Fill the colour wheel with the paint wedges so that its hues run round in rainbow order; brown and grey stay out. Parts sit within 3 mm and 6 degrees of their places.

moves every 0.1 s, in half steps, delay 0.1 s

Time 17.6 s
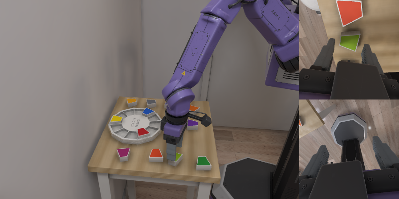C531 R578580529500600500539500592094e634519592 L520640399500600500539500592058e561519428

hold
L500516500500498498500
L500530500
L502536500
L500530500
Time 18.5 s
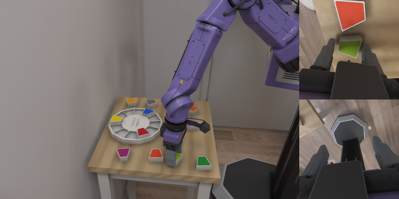C531 R578580529500600500539500592094e634519592 L520647399501600500538500593058e558523427

hold
L500500502502500500470
Le498500504
hold
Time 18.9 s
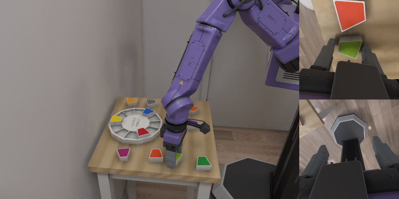C531 R578580529500600500539500592094e634519592 L520647399501600501538499593058e558523426

hold
L500500500
hold
hold
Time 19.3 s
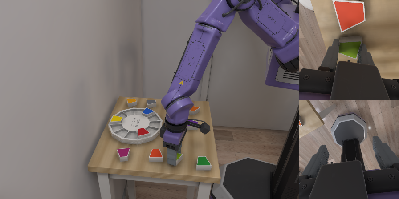C531 R578580529500600500539500592094e634519592 L520647399501600501538499593041e557523427

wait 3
L500478500
L498456502500498500500
L490434512498492500500
L477430527498482500500
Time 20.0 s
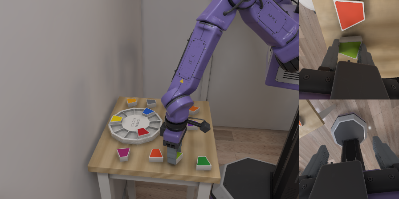C531 R578580529500600500539500592094e634519592 L520643399500600501537499593041e560520429

L456440550498468500500
L437456572500454500500
L423476591500442500500
L412490603502436500500
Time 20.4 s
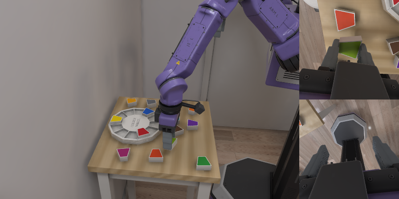C531 R578580529500600500539500592094e634519592 L512634408500600500518500598041e561519440

L408498609500432500500e477552579
L406500611502430500500e475560573
L406500613500430502500e478562565
L406500613500430502500e476564551
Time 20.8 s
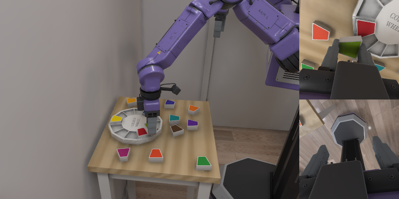C531 R578580529500600500539500592094e634519592 L497633426501600500479500598041e557529453

L406500611500430502500e475568539
L408502609500430502500e471574529
L412508603502434502500e467580517
L421516593502440502500
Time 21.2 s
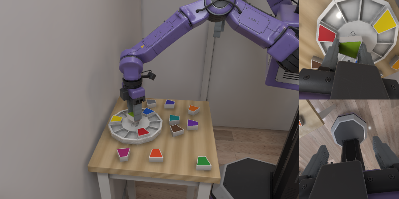C531 R578580529500600500539500592094e634519592 L481633445501600499442501581041e553541459

L435522572502452502500
L452524550500464502500
L473518527500480502500
hold
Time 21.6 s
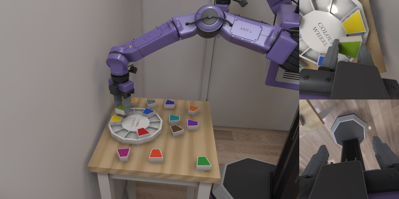C531 R578580529500600500539500592094e634519592 L471637457501600500422501563041e548553458

hold
hold
hold
hold
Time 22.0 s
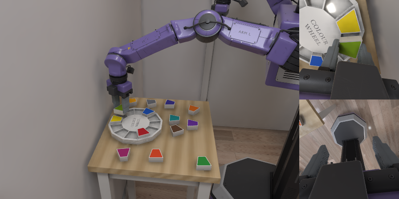C531 R578580529500600500539500592094e634519592 L470637458500600500421500561041e548553458

L498502500500498500500
L496506500
L496510500
L498512500
L500514500
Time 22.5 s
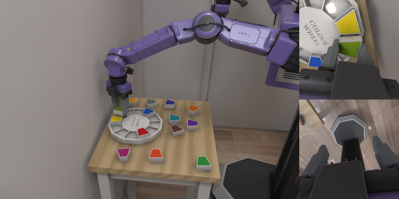C531 R578580529500600500539500592094e634519592 L469639458500600500420500560041e548555458

L500514500
L502514500
L500514500
L500514498
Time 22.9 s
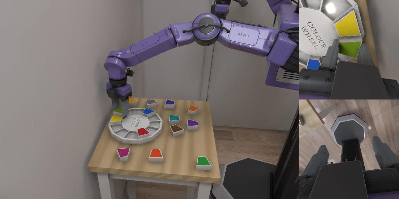C531 R578580529500600500539500592094e634519592 L469641458500600500420500560041e547556458

L500514500
L500514498
L500518498
L498516498
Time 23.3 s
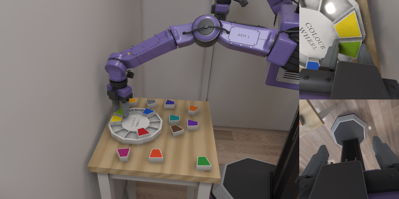C531 R578580529500600500539500592094e634519592 L469644458500600500420500560041e547558457

hold
L500498500500500500500
hold
hold
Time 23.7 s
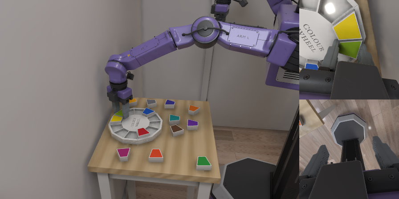C531 R578580529500600500539500592094e634519592 L469644458500600500420500560041e547558457

hold
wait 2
L500500500500498500517
hold
hold
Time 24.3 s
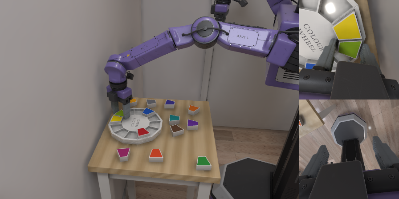C531 R578580529500600500539500592094e634519592 L469644458501600500420500560058e547558457

hold
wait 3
L500500498e499490486
Le493486474
Le491480460
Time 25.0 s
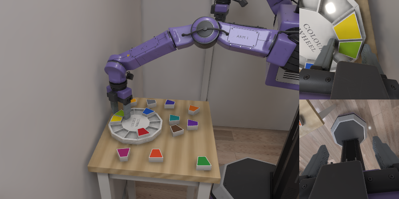C531 R578580530500600500539500592094e634519592 L469644458501600500420500560058e546557455

Le492482456
Le492486456
Le492490454
Le494494456
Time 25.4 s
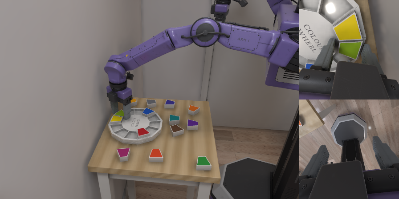C531 R578580529500600500539500592094e634519592 L469645458501600500420500560058e545555448

L500494502e494494456
L500480500e499486468
L504462500500498500500e503470480
L518454503500488500500
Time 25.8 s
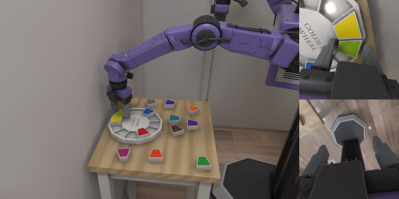C531 R578580529500600500539500592094e634519592 L469642458501600500420500560058e544553442

L540458509500476500500
L570470514500456500500
L597480519500440500500
L621490522500424500500
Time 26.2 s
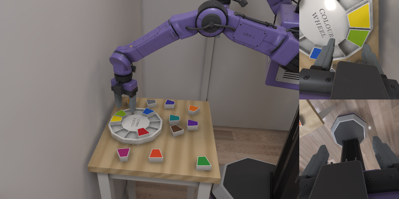C531 R578580529500600500539500592094e634519592 L479636460500600501409500542058e549538443

L635496525498414500500
L643498525498410498500
L645500523500408498500
L645500523500408498500
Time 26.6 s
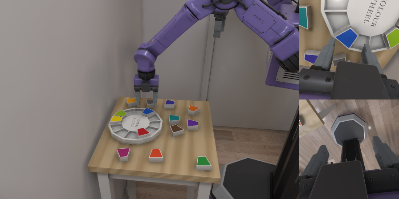C531 R578580530500600500539500592094e634519592 L502635464499600500400499492058e561522451

L645500523500406498500e582442549
L645500525500408498500e584450547
L643502527500408498500e584458545
L635512525500414498500
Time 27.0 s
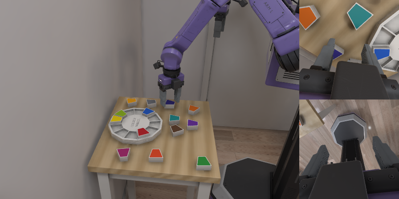C531 R578580529500600500539500592094e634519592 L526635468499600500419499442058e576513460

L619520522500422498500
L596528515500440498500
L568528512500456498500
L538520505
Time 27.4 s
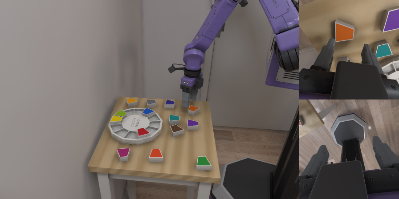C531 R578580530500600500539500592094e634519592 L544639471499600500447500415058e584511466

hold
L504504500500498500500
hold
hold
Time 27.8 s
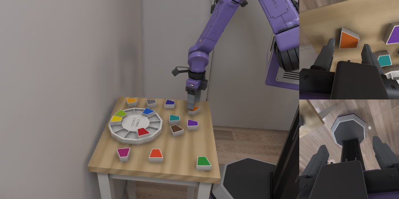C531 R578580529500600500539500592094e634519592 L546641472499600500451500413058e585511467

L500514502
L500528502500502500500
L500536500
L498530500
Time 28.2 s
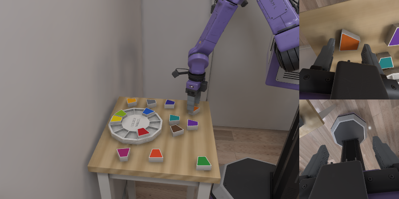C531 R578580529500600500539500592094e634519592 L546644472500600500451500413058e582513468

L500522500
L500514500
L500508500
L500504500
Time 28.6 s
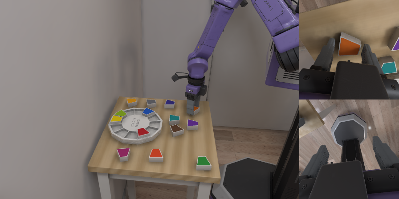C531 R578580529500600500539500592094e634519592 L546647472500600500451500413058e579515468

hold
hold
hold
L500500500500500500470
hold
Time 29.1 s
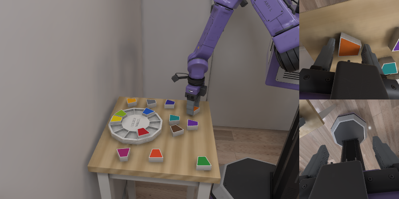C531 R578580529500600500539500592094e634519592 L546648472499600500451500413046e579515468

hold
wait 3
L500478500
L498456498500502500500
L488434494500516500500
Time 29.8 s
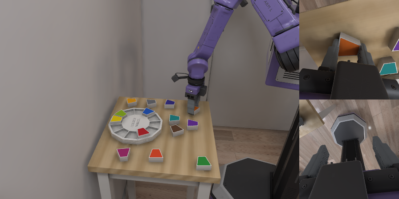C531 R578580529500600500539500592094e634519592 L546646472499600500451500413041e581514468

L477430485500534500500
L453440472500562498500
L433456462500586498500
L414478451498608498500
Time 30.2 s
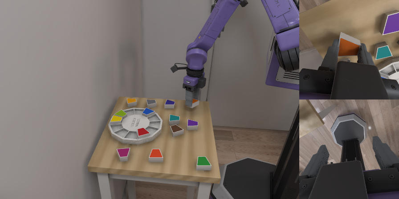C531 R579580530500600500539500592094e634519592 L541635469500600500432500427041e584509461

L404490445500622500500e429510415
L400498442500630502500e423520407
L398500440500632502500e426526399
L398500440500634502500
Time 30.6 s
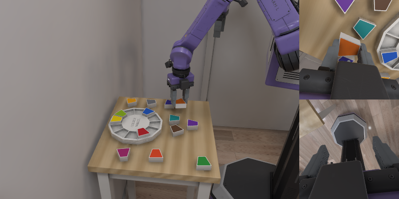C531 R578580530500600500539500592094e634519592 L525633460500600501401500489041e572511446

L396500440500634502500
L396500442500634502500
L396500442500632502500
L398500442498632502500
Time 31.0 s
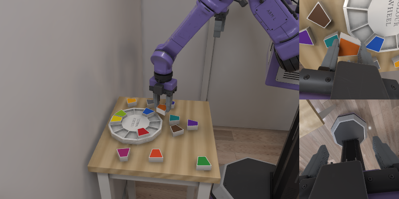C531 R578580529500600500539500592094e634519592 L507633450500600501422500563041e561519429

L398498442498632502500
L398498440500634502500e459580420
L398500442500632500500e460588431
L404508445500624500500
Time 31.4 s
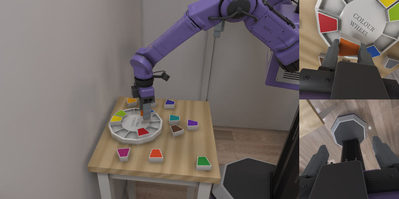C531 R578580529500600500539500592094e634519592 L490633440500600500489500599041e554532415

L412516449500612502500
L431522462500590502500
L451524474500566502500
L472516487500538502500
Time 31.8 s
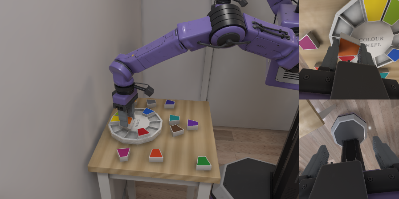C531 R578580529500600500539500592094e634519592 L476636431500600500550500587041e548545412

hold
hold
L500500504
hold
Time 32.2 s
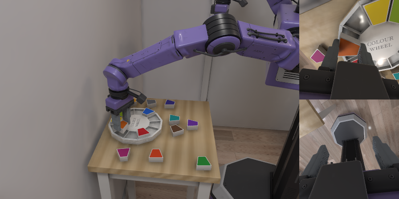C531 R578580529500600500539500592094e634519592 L474637430500600500560500580041e548547412

hold
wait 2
L502498502
L500498504
hold
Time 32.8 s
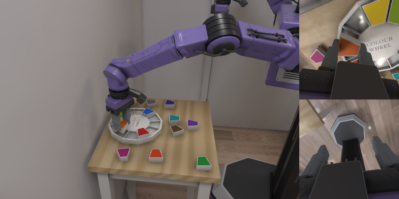C531 R578580529500600500539500592094e634519592 L473637431500600500560500580041e548547413

hold
hold
hold
L500502498500502500500
L500506498
